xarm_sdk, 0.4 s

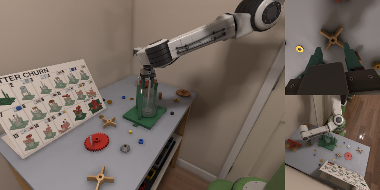R 794 -67 72, -1 1 -100, -52 -85 0, 52. Base. Camera 359 724 472, 45 -76 -46, -84 -53 6
arm.set_servo_cartesian([794.1, -66.7, 72.2, -180.0, 0.6, -31.6])
arm.set_gripper_position(468)
base.move(0.0, 0.0, 0.0)

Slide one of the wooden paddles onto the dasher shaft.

arm.set_servo_cartesian([797.9, -71.5, 61.9, -179.9, 0.2, -32.4])
base.move(0.0, -0.1, 0.0)
